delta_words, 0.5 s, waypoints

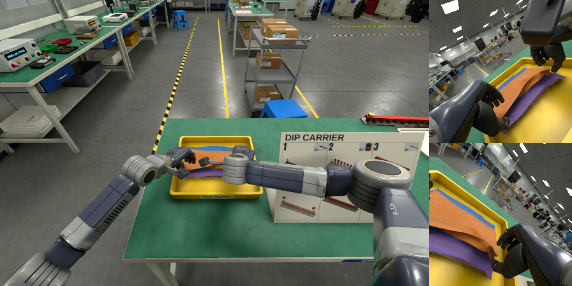R 95 554 466, 15 96 23, 21 -25 94, 31, tips 15 24 124, 21 70 125, 4 70 125, -13 70 122, -27 72 109. L -94 554 458, 28 93 22, -30 30 -91, 32, tips 15 -23 124, 21 -70 125, 4 -69 125, -12 -71 121, -27 -73 109. Base. Head 0 43. Camera 613, 0 68 73, 100 0 0

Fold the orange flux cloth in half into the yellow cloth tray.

R right 10 up 87 near 126 tipnear 5 ccw 10 tipleft 5t500500500i500500500m500500500r500500500l500500500 L left 15 up 62 near 31 ccw 4 tipleft 4 close 1t500500500i500500500m500499501r500500500l500500500 B500500500 E501500
